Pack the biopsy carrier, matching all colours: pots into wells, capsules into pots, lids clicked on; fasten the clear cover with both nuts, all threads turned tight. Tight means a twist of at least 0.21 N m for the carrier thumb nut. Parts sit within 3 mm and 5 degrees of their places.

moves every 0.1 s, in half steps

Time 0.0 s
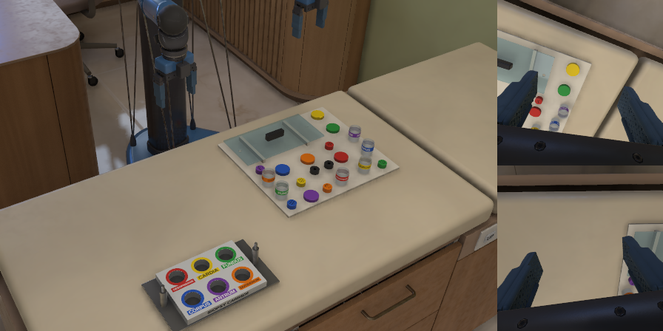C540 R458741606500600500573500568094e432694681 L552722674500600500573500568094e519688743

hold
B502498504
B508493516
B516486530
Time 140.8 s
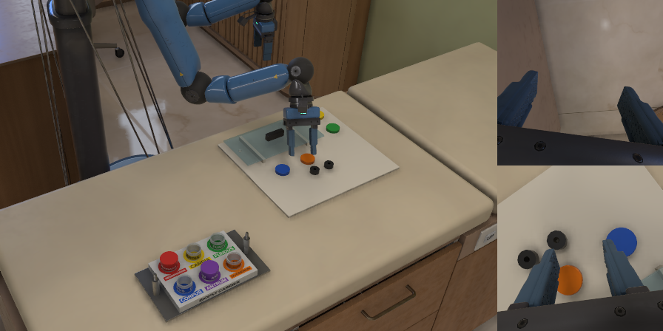C540 R548776595507586450401499484052e471753641 L522784751500600500470500595094e445750752

R528514534500498498500
R512512516500498498500
R504508506
R500506500
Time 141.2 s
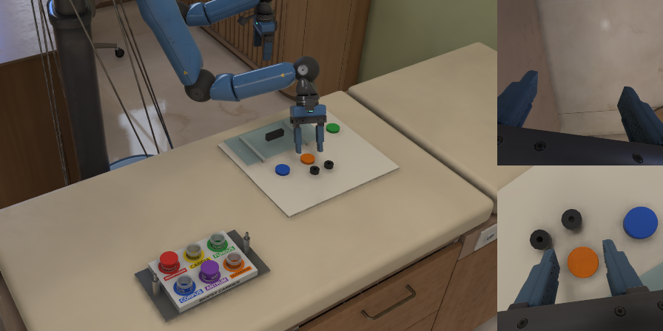C540 R552779600509586450401500483052e472752643 L522784751500600500470500595094e445750752

hold
hold
R500498500
R500502500
R500516500
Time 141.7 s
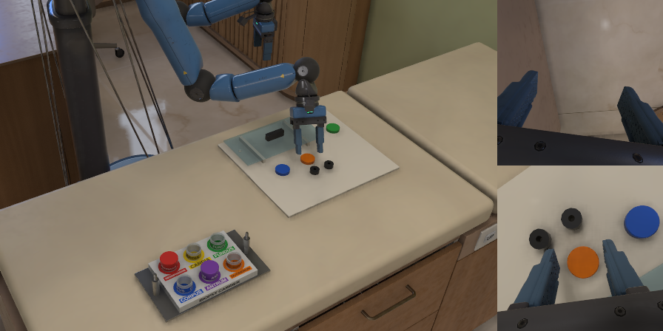C540 R552780600509586450401500483052e472752643 L522784751500600500470500595094e445750752

R500530500
R500528500
R500518500
hold
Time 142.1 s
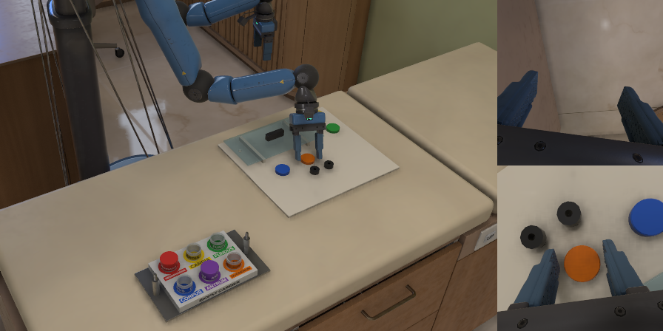C540 R553785600509586451401500483052e471753643 L522784751500600500470500595094e445750752

hold
R500500500500500500460
R500500500500500500460
R500500500500500500460
hold
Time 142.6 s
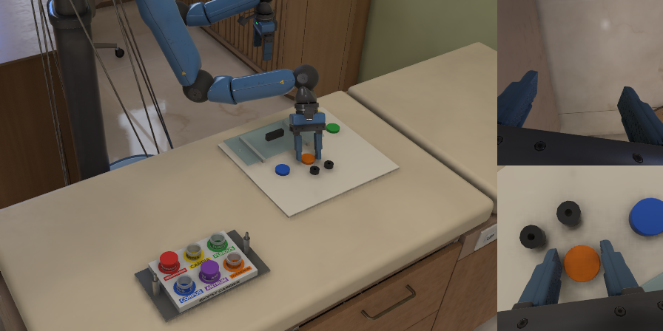C540 R553785600509586451401500483042e471753643 L522784751500600500470500595094e445750752

R500498500500500500460
R500498500500500500490
R500498500500500500490
R500500500500500500490
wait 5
R494478492
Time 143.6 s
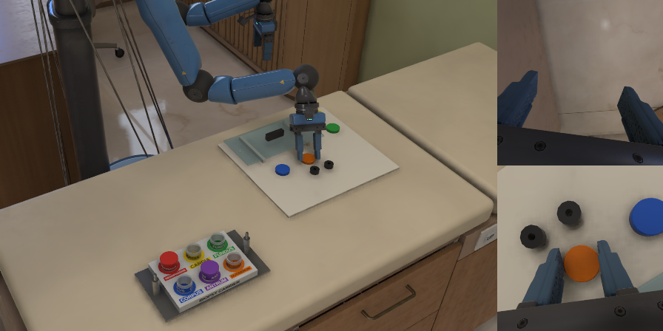C540 R553785600509586451401500483041e471753643 L522784751500600500470500595094e445750752

R488460480
R475458450498502500500
R461466420496506500500
R451476403496506500500
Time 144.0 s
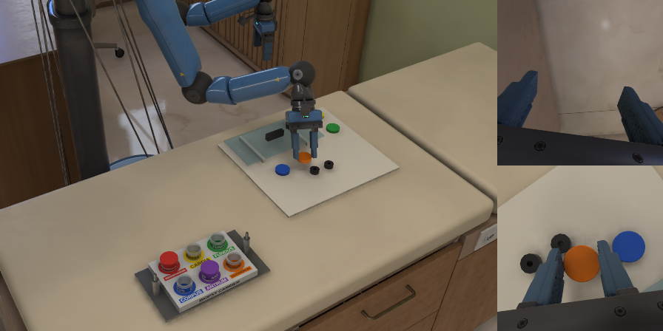C540 R549777592508586450401500484041e470753639 L522784751500600500470500595094e445750752

R447482397496504500500
R445482395494506500500
R447482395494506500500
R447482393494506500500
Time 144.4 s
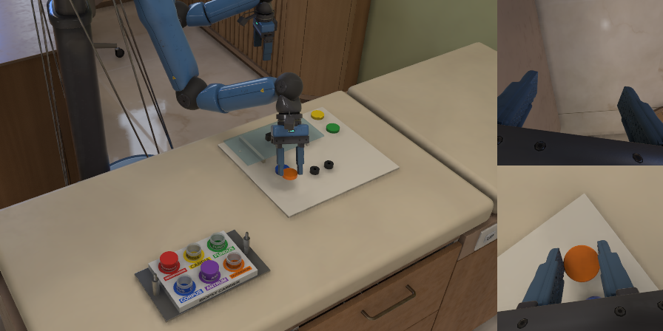C540 R535773565506584446401500489041e467753632 L522784751500600500470500595094e445750752

R447482395494506500500
R447484395494504500500
R447484395494504500500
R447482395494506500500
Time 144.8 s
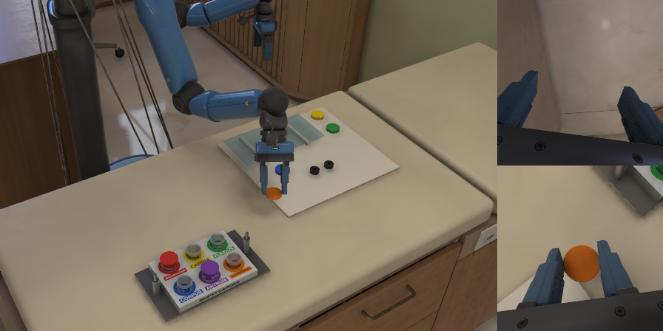C540 R523769541504582443400499493041e465751623 L522784751500600500470500595094e445750752

R447482395494506500500
R447482395496504498500
R447482395496504498500
R447482395494506500500
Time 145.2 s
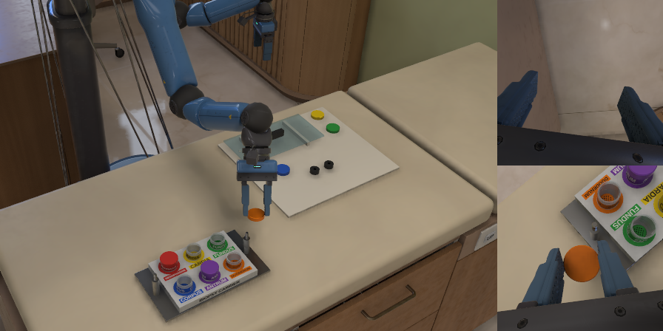C540 R511765517502580440400500496041e465747612 L522784751500600500470500595094e445750752

R447486399494506500500
R455502410494504500500
R463518428496502500500
R480530456
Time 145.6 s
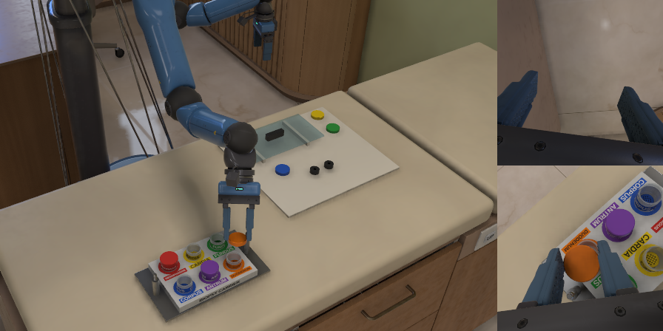C540 R501766497500578438400500500041e463741601 L521784751500600500470500595094e445750752

R494532482498500498500
R500524498
R500514502
R500506502
